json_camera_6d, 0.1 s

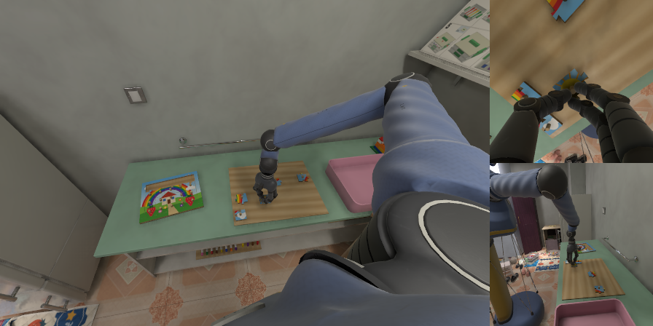R 98 178 979, -1 69 72, 80 43 -41, 0, tips 0 -11 176, 15 14 178, -15 5 175. Base. Head -31 45. Camera 901, 0 -70 -71
{"arm": {"position": [0.098, 0.178, 0.979], "rotation": [0.600, -0.573, 0.558, 0.800, 0.435, -0.413], "gripper": 0.000, "thumb": [0.000, -0.011, 0.176], "index": [0.015, 0.014, 0.178], "middle": [-0.015, 0.005, 0.175]}, "base": [0.000, 0.000, 0.000], "head": [-0.537, 0.786]}

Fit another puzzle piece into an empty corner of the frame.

{"arm": {"position": [0.043, 0.162, 0.996], "rotation": [0.724, -0.494, 0.482, 0.690, 0.522, -0.501], "gripper": 0.000, "thumb": [0.000, -0.004, 0.173], "index": [0.015, 0.004, 0.174], "middle": [-0.015, 0.004, 0.175]}, "base": [0.000, 0.000, 0.000], "head": [-0.536, 0.786]}
